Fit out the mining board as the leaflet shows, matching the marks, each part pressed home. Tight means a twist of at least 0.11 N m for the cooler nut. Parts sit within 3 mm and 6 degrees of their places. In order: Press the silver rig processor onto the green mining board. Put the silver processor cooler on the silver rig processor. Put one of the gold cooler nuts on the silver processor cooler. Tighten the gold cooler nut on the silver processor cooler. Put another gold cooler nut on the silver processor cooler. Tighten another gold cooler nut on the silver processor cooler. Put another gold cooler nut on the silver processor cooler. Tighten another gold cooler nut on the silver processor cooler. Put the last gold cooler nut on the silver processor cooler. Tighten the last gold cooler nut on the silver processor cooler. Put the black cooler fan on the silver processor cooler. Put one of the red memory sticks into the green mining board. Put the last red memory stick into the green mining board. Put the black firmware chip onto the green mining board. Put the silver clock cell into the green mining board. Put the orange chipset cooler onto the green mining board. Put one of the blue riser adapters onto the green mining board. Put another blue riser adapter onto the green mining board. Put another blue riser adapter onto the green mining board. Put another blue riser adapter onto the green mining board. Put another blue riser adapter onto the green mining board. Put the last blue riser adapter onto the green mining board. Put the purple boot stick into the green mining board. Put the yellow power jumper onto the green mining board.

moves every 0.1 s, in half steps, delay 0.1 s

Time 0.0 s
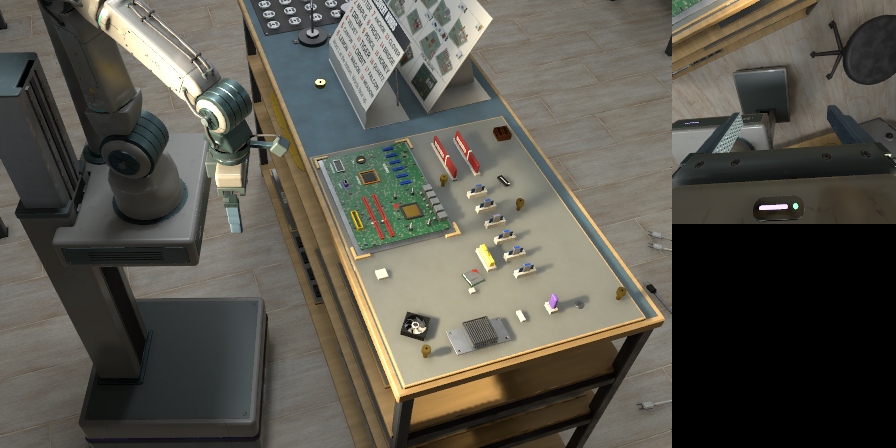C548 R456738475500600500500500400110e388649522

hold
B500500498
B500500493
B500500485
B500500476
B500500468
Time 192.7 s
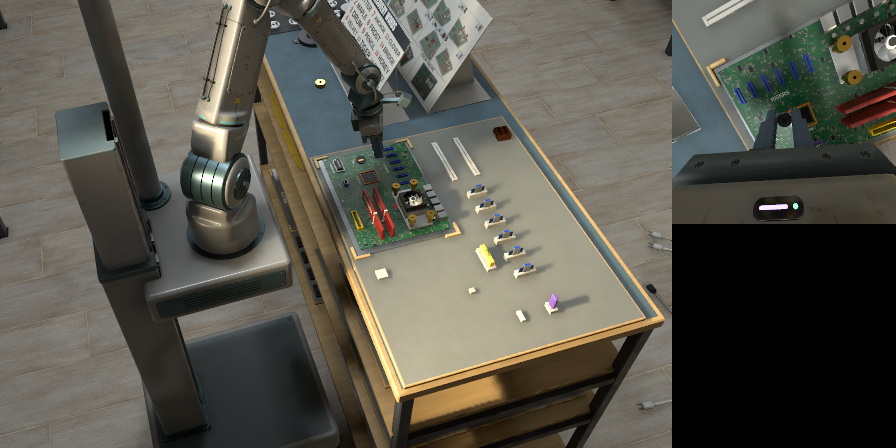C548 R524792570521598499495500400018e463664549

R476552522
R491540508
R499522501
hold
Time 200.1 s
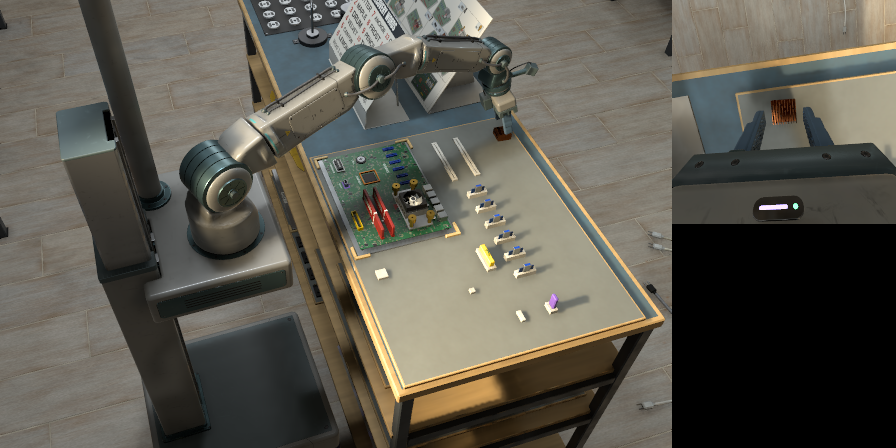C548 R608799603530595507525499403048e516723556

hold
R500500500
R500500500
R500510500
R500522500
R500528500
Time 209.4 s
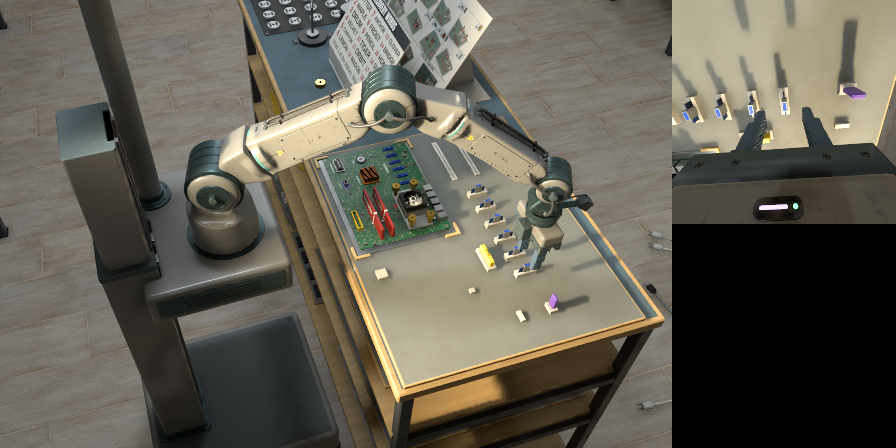C548 R603796489501600499528499404046e525698501

R500504500500500500500
hold
hold
R503512500500498500471
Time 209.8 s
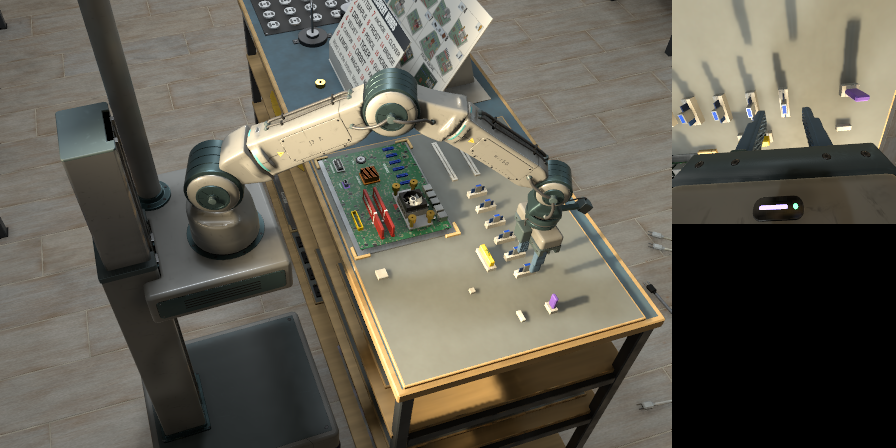C548 R603797489501600499528499404046e525698501

R501524499500496500500
R501530499
R500528500
R500520500
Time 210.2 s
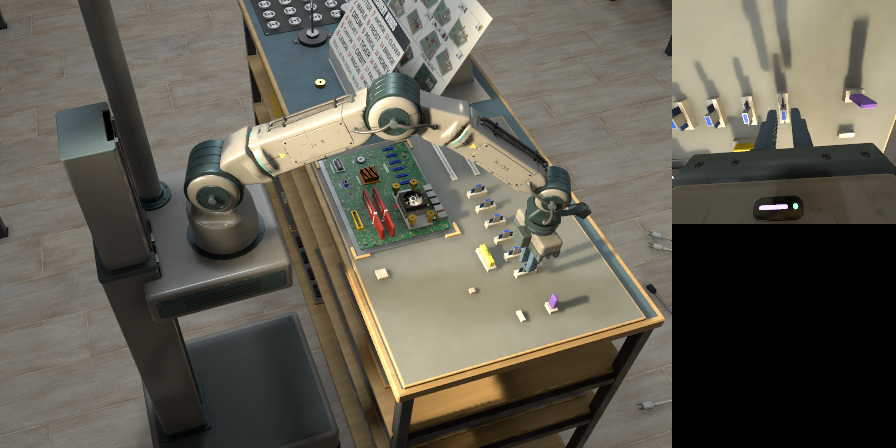C548 R603801489500600499529499404017e526701500

R500514500
hold
hold
hold
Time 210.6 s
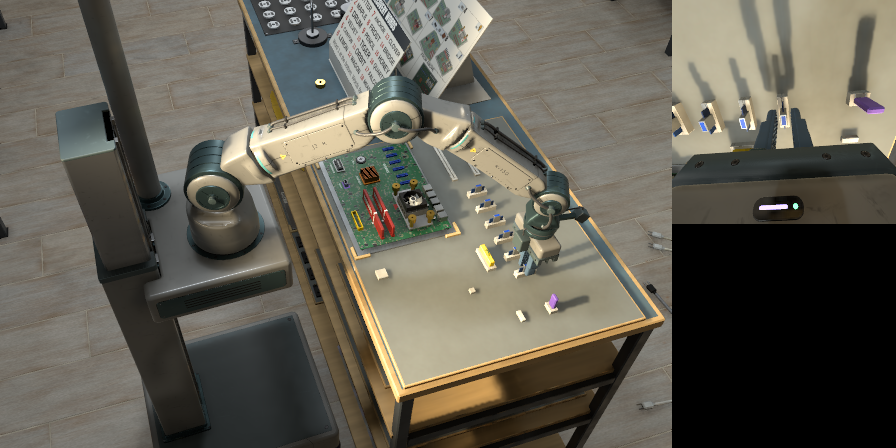C548 R603804489501600499529499404017e527702500

R500500500500500500483
hold
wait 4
R500480500
R499456501
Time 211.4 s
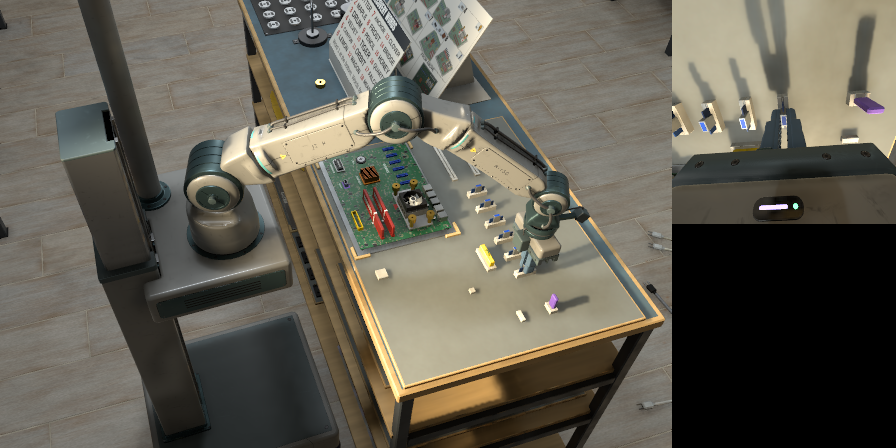C548 R603804489501600499529499404007e527702500

R497426503
R490412509
R467416535
R441432565
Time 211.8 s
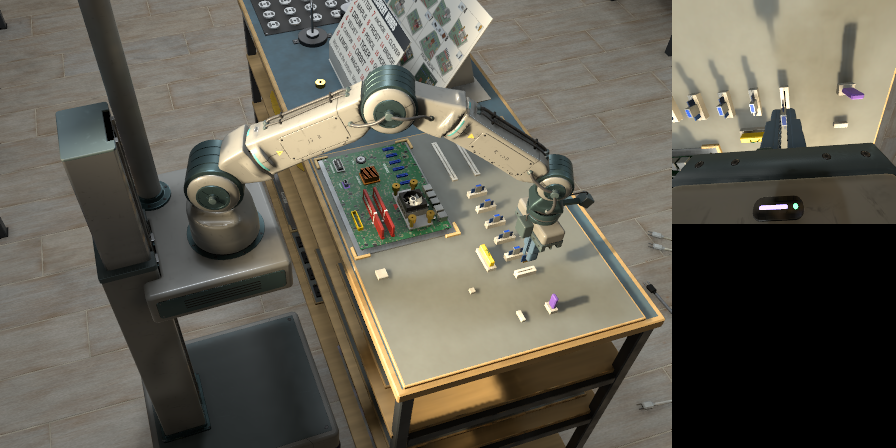C548 R603791490501600500529499404007e523695501

R421458589500498500500
R415482594
R414498595
R412500597
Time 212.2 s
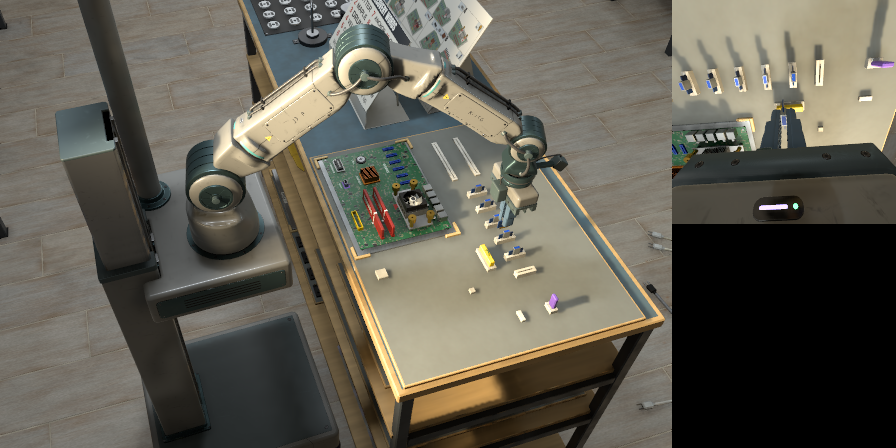C548 R588781506501600500530499405007e511680509

R412500597
R412500597
R412500597501498501500
R412500597
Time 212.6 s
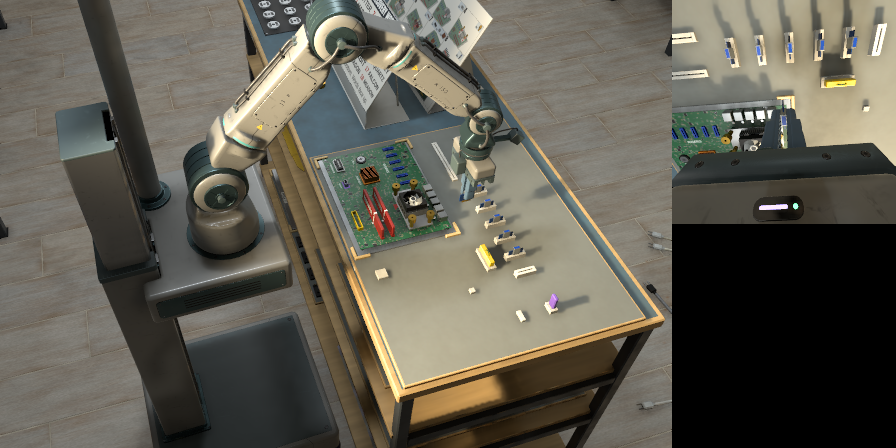C548 R570781526501600500530499405007e499670518

R414500595500498500500
R414504595
R421520589
R433540575
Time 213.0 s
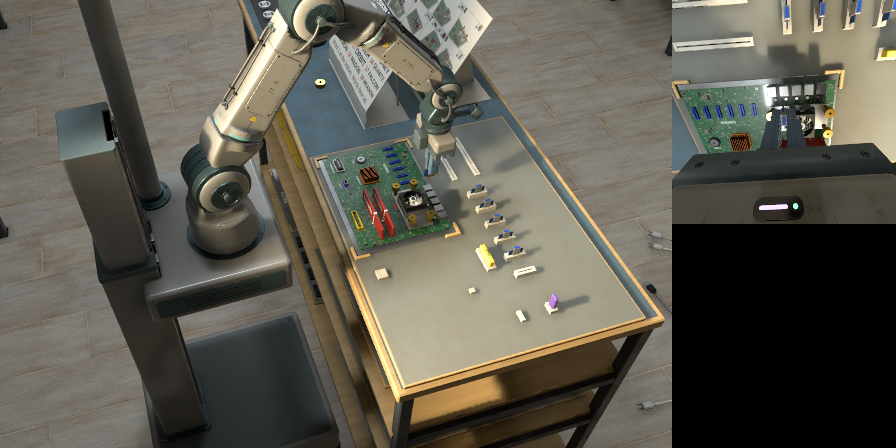C548 R552782546501600500531500405007e488665525

R458560546
R481568520
R496558504
R500540500
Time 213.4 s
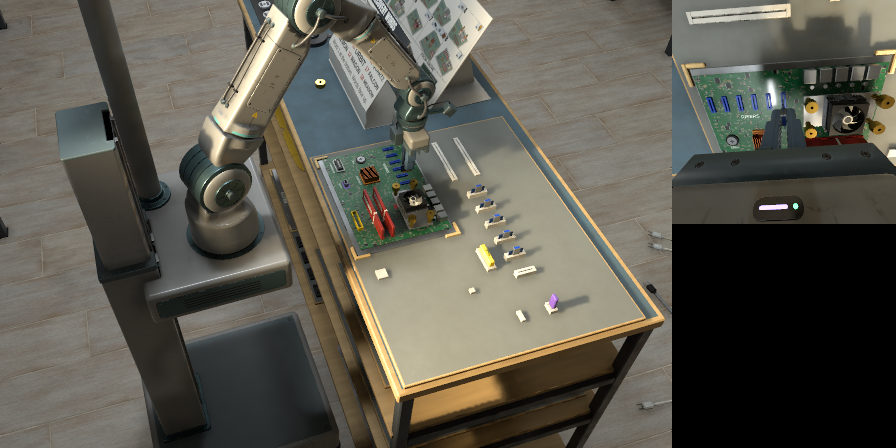C548 R542793556501600500531500405007e489668532

R500518500
R500506500
hold
hold
R501502499499502501500
